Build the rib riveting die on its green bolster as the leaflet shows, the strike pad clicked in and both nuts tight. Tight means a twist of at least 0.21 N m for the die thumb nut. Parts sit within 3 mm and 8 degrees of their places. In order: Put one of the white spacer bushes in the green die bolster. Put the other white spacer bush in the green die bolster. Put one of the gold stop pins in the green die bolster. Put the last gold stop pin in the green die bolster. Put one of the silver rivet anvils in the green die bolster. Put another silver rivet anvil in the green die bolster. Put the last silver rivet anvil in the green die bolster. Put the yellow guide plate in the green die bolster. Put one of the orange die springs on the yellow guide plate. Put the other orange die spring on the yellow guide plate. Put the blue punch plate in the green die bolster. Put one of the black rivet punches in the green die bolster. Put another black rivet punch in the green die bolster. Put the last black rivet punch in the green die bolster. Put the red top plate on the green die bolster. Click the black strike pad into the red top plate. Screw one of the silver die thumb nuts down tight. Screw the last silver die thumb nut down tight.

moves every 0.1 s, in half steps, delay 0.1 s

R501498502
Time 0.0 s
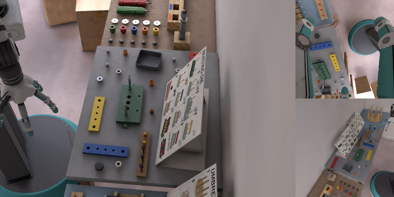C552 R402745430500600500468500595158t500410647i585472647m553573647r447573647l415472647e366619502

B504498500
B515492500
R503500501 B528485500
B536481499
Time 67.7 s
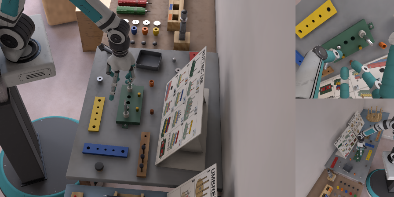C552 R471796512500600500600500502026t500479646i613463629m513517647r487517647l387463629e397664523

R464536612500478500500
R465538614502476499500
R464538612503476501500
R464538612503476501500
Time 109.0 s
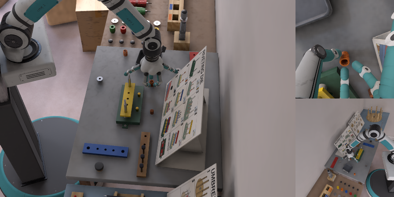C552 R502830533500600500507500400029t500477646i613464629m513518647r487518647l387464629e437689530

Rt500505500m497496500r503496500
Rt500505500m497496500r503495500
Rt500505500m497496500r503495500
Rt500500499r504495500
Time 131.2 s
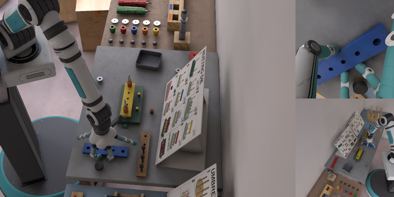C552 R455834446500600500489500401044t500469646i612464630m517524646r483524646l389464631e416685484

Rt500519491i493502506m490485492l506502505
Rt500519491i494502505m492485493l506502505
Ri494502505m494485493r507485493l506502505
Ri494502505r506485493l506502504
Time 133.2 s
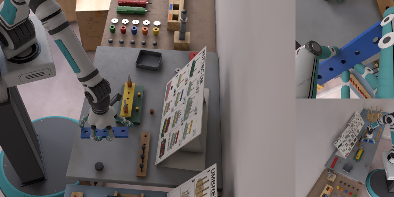C552 R458805452500600499504499400041t500469646i600468640m516522645r486523645l410470644e403670500

R519456560502454499500
R522468565500450500500
R523478564500450500500
R523482564501450502500
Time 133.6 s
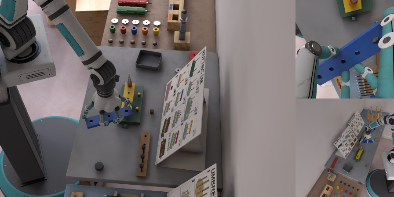C552 R462798465500600499539499408041t500469646i600468640m516522645r486523645l410470644e400667508

R523482564503450501500
R523482564502450499500m498485494r500483493
R521482563502450499500
R521482563500448500500
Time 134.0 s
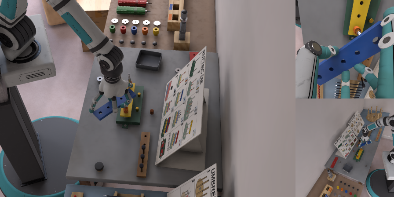C552 R468796479500600500570500429041t500469646i600468640m516522645r486523645l410470644e399666514

R522482565500448500500
R522482565502450499500t500522489r499482493
R522482563502450499500
R522484563502450499500
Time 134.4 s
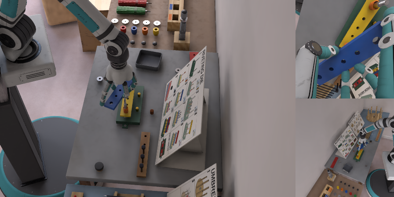C552 R473793493500600500592500461041t500469646i600468640m516522645r485523645l410469644e398665518

R522488561500452500500
R515506548500462500500
R510522533502474499500m499485495r498482494
R505530518503486501500
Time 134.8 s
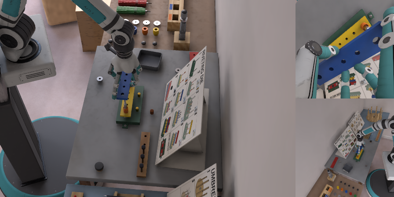C552 R477795504500600499599500489041t500469646i600468640m516522645r485523645l410469644e401666521

R501526506
R498514501500498500500
hold
hold
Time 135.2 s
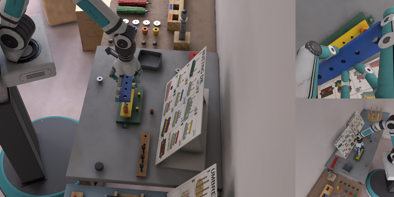C552 R477799505500600500600500492041t500469646i600468640m516522646r485523646l410469644e404667520

hold
hold
Rt501522489m500485494r497482493
hold
R498494496
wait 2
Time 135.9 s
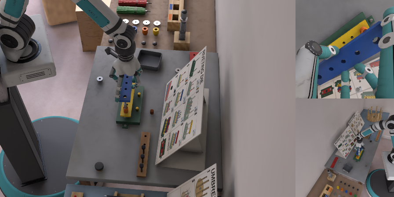C552 R477799505500600500600500492041t500468646i600468640m516522646r485523645l410469644e404667520

hold
R498498501500504500500
R500502500500508500500
R500512500t501522489r496482493
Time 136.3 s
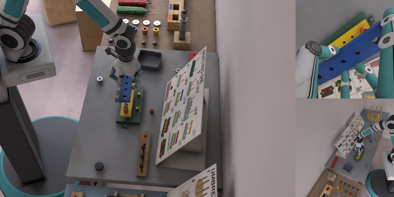C552 R477800505500600500599500490041t500468646i600468640m516522646r485523645l410469644e405667520

R497522499
R497530499
R497530499
R497522499
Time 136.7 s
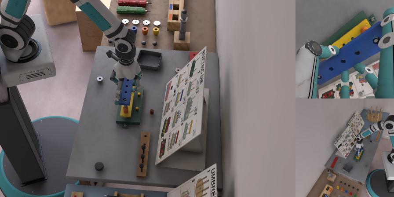C552 R477806505500600500599500488042t500468646i600468640m516522646r484523645l410469644e410669519

R497514499t501522489m501485495r496482494
hold
hold
hold
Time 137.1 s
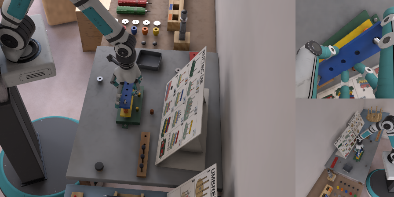C552 R477810504500600500599500488042t500469646i600468640m516522646r484523646l410469644e412670519

R498504501
R498516501
R497518499
R497512499
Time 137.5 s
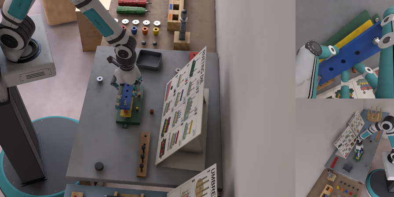C552 R477813505500600500599500488042t500469646i600468640m516522646r484523646l410469644e414672518

R497504499
Rt501522489m502485495r495481494
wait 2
R498498501t500512495m499493498r500492497l500501500
Rt500501500m499500500r501500500l500501500
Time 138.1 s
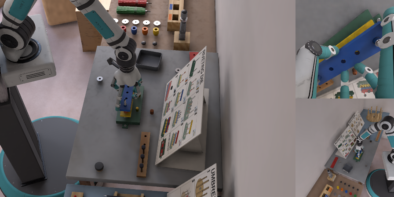C552 R477814505500600500599500488043t500468646i600468640m516523646r484524646l410469644e415672518

Rt500499500m500501500r500501500l501500500
Rm501500500r499500500l500500501
Rt500500499m502500500r498500500l499500500
Rt500499500i501500499m502501500r498501500l499500499
R497498499t500497500m504503500r496503500l499500499
Rt500496500
